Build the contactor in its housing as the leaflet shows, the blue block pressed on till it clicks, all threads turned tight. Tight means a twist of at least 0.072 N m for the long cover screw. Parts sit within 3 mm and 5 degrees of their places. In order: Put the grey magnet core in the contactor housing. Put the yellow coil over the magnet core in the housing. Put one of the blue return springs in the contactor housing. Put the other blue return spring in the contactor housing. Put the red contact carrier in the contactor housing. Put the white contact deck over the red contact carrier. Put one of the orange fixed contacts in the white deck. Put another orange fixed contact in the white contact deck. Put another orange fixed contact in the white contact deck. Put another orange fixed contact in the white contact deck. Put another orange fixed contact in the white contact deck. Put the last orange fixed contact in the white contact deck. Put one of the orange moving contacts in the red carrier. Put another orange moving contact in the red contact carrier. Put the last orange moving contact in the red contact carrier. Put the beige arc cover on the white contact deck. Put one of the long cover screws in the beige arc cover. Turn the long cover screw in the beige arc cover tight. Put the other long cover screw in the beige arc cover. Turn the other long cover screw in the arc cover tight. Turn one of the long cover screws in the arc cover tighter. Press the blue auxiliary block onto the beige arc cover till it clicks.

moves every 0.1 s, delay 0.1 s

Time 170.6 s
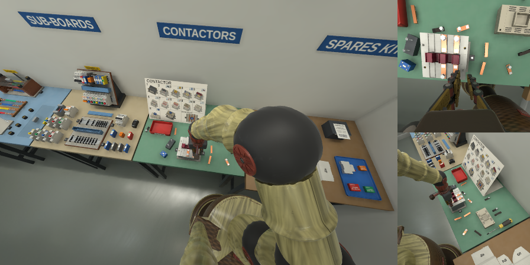C562 R501697326499600501600501497018e532543271

R557516497500486499500
R558518497500487499500
R557518497501487499500
R555519497501487499500
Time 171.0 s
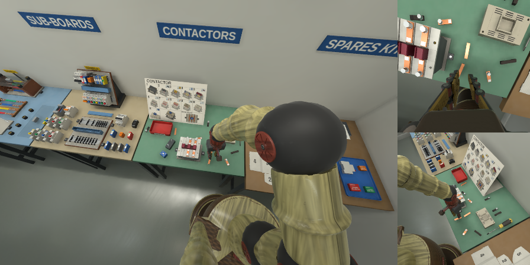C562 R527704325499600500598501518024e541544274

R548518497500489499500
R538517497500491498500
R522515498
R509513498
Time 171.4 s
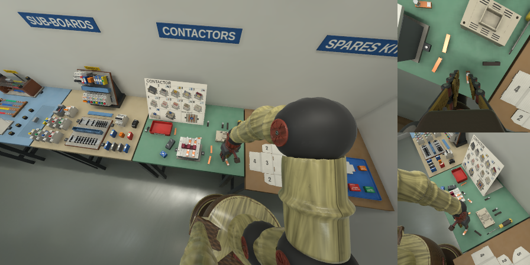C562 R546711325499600500594501533024e549548279

R501507500
hold
hold
hold
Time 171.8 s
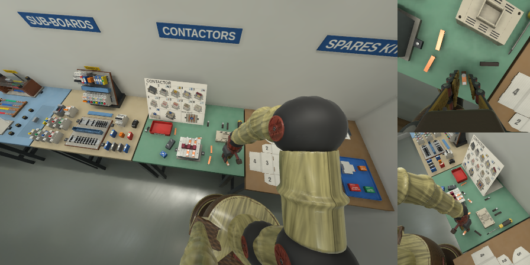C562 R548715325500600500594500534024e550551282

hold
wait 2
R501503499
R501507498
R501512498
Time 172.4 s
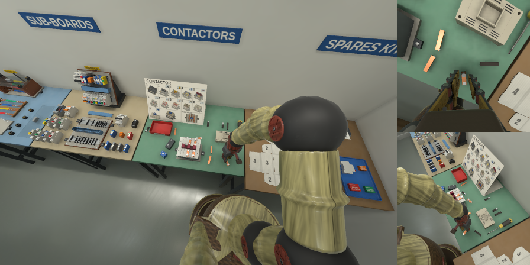C562 R548715325500600500594500534024e550551282

R501514499
R501512499
R500507499
hold
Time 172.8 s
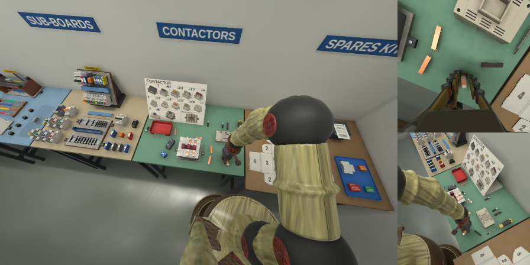C562 R548722324500600500594500534024e550555286

hold
R501499498
R501499499500499501485
hold
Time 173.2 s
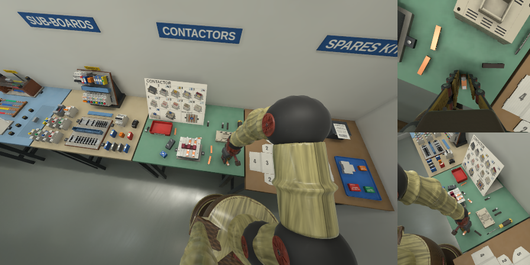C562 R548722324500600500594499534024e550556287

R500498499500500500500
hold
hold
hold
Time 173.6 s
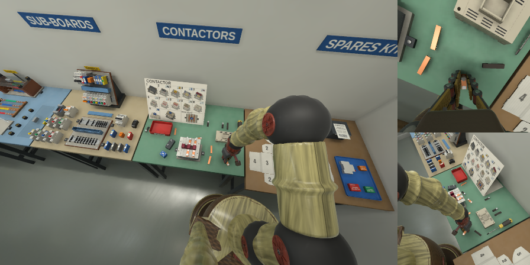C562 R548722324500600500594500535012e550556287

R500495499
R499488500
R491481504501502500497
R477475510501505500500
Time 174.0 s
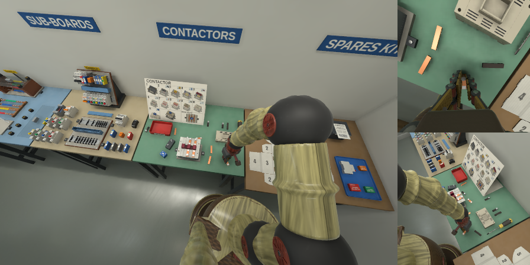C562 R548721324500600500594500535010e550554285

R464473515500508500500
R457473518499509500500
R455473520500509501500
R454473520500510501500
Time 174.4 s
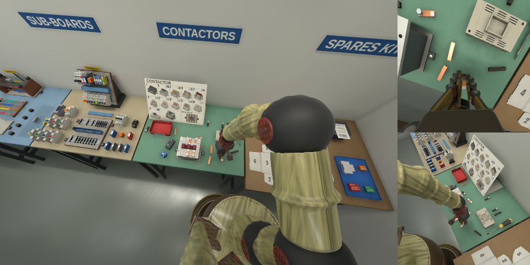C562 R536711330501600501597499526010e543550281

R455473520500510501500
R455474519500510501500
R454475519500510501500
R453477520500510501500
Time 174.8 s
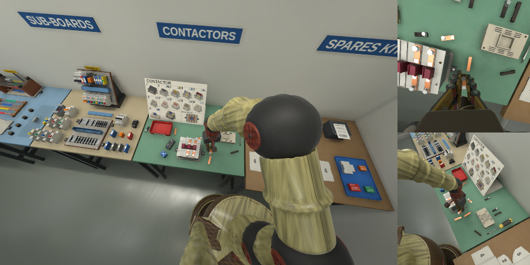C562 R520702337501600501599499514009e536547279

R452481520500510501500
R451487520500510501500
R451491521500511501500
R453495520500510501500
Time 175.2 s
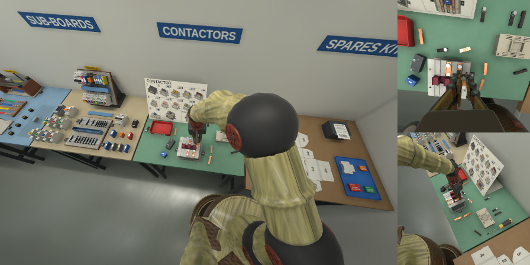C562 R498694346500600500600500499009e528548281

R461501517501509501500
R472509510501506501500
R485513505
R495512501500501501500
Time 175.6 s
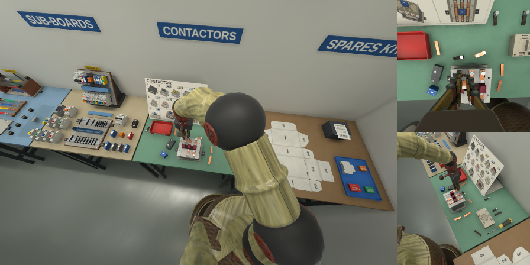C562 R483695353500600500599500486009e520553286

R500508499
hold
hold
R501498499
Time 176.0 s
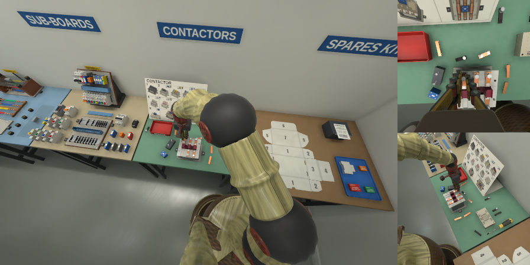C562 R481699354500600500599500485009e518556288

hold
hold
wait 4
R500499498
R501501498
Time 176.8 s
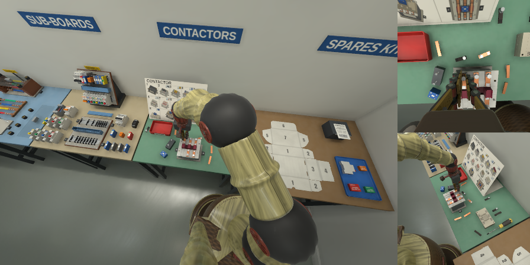C562 R481699354499600500599501485009e518556288

R501503498
R501504499
R500504499501500500500
R500502499
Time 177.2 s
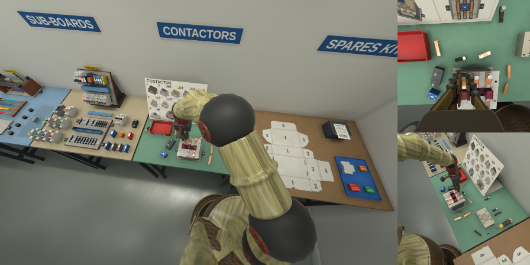C562 R481701354500600500599501485009e518557289

hold
hold
R501499499
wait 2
R501499499500500500508
hold
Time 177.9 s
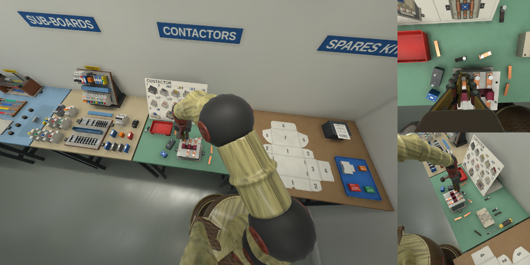C562 R481701354499600501599501485009e518557289

hold
hold
R500499499
hold
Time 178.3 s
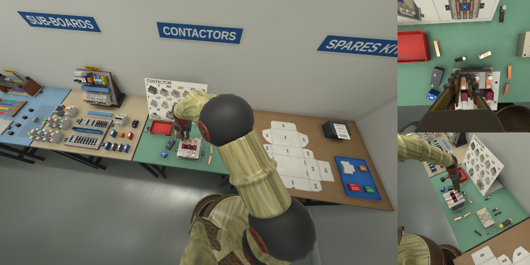C562 R481702354499600501599501485018e517557289

hold
hold
hold
hold
R501491498
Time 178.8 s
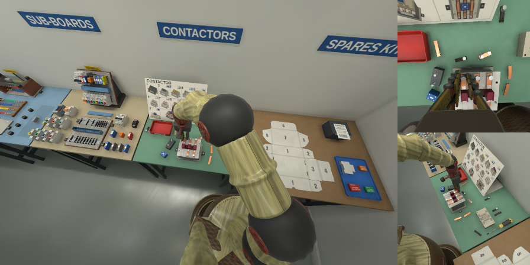C562 R481702354500600501599501485018e517557289

R502485499500502500500
R507481502500513500500
R514485505500524500507
R518491509500533500500
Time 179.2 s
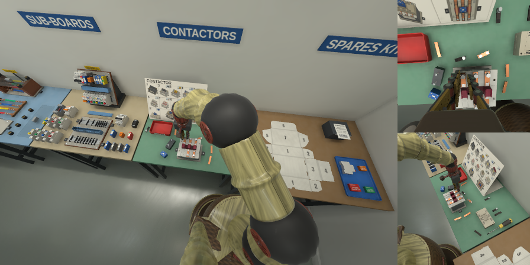C562 R482698354500600501598501479018e519555288

R520497509500536500500
R521501509500538500500
R521501509500538500500
R521501508500538500500
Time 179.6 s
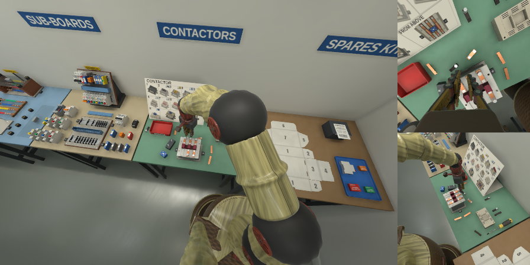C562 R490696358499600501577501436019e523554289

R520502508500537499500
R519508508500534499500
R516515507500529500500
R510524503501518500500
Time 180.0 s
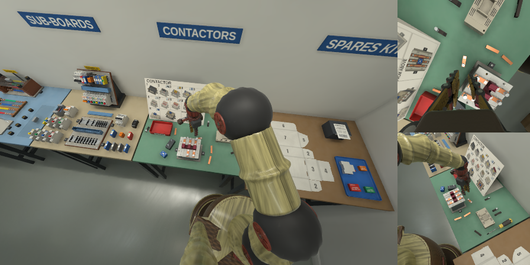C562 R497698362500600500536500407025e526556292

R505529500501508500500
R501529498
R500525498
R500517499
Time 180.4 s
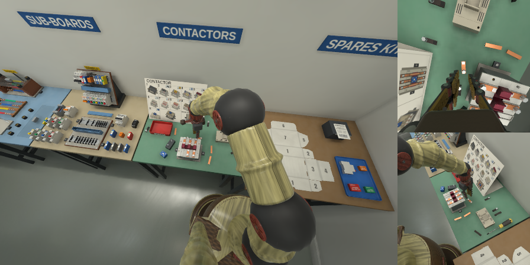C562 R500709363500600500519500402025e525562297

R500510499
R501503499
R501500498
hold
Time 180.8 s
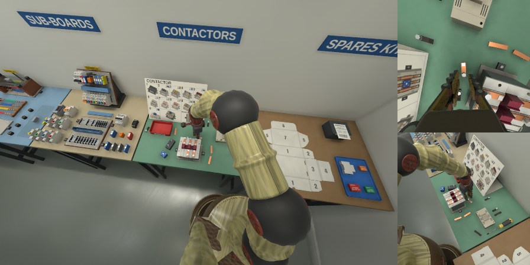C562 R500715363500600501520501402025e525565299

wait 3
R500498499
hold
hold
R500502499500500500495
R500507499
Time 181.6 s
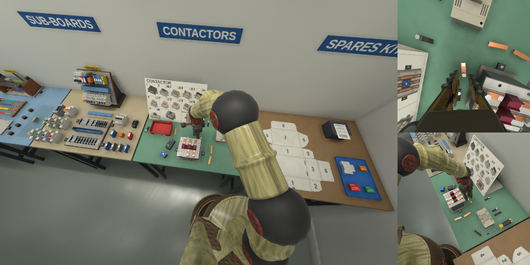C562 R500715363500600501520501402025e525565299

R500512499
R500513499
R501511499
R501507498500500500489
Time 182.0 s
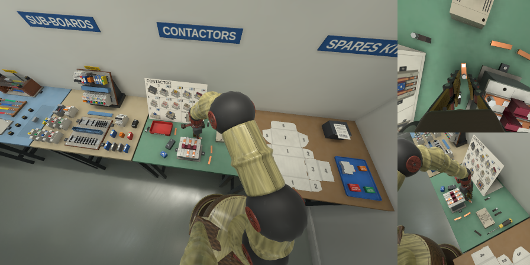C562 R500719364500600500520500402020e524568301

R501502498
hold
hold
R500497499
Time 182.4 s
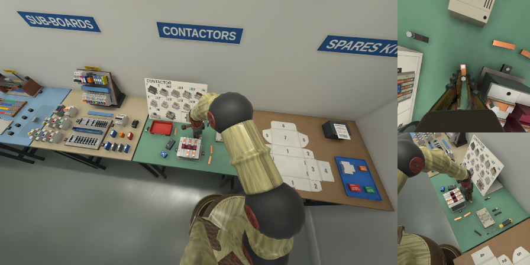C562 R500722363500600500520500402010e523570302

R500491499
R500481499
R501466499
R501455498
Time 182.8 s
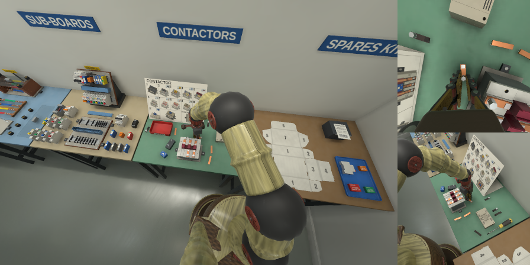C562 R500719363500600500520501402010e524568301

R499447498500498500500
R497447494500494500500
R489456483500484500500
R482469470500473500500
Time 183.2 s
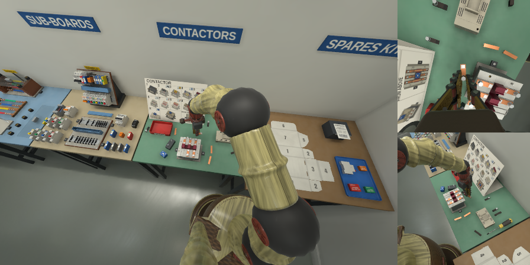C562 R499701363499600501523501403010e527557293

R477482462499465499500
R475490459499462499500
R475496459499461500500
R475498458500460501500
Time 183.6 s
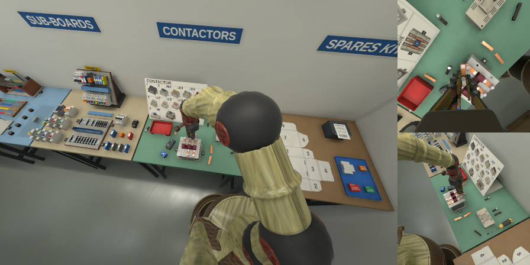C562 R491692350500600501562501421010e524549282

R476498458500461501500
R476499460499463500500
R480504467499469500500
R486512475499477500500
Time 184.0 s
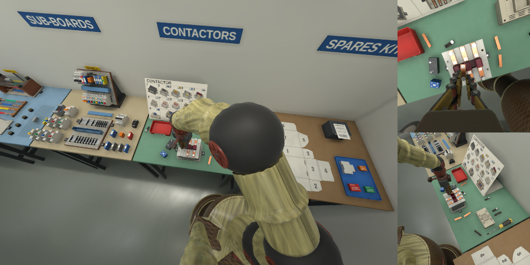C562 R482692335500600501591501459010e521546273

R493514487500488500500
R498513495500496501500
R500508499
R501504499
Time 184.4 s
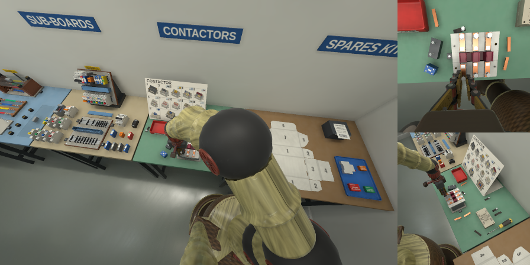C562 R477697328500600501599500485010e518548273

R500500499500500500500
hold
hold
hold
